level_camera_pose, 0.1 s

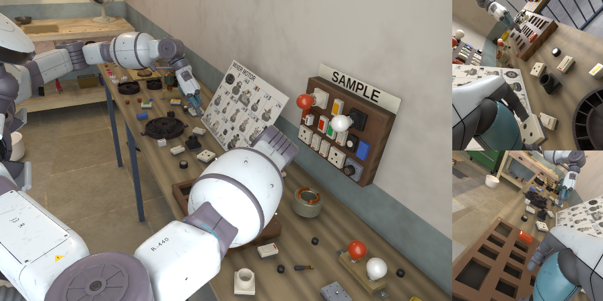R 50 596 696, 0 100 2, -38 -2 92, 35, tips 21 20 154, 21 96 155, 9 54 93. L -102 586 1216, 25 95 17, -51 -2 86, 25, tips 22 -26 153, 23 -88 155, 9 -56 78. Camera 686, 2 54 84, 100 -4 0
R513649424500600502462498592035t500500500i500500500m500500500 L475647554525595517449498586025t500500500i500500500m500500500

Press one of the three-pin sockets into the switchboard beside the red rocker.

R517649417499600500434499575035 L475647537522595521432500573010t501485497i502515497
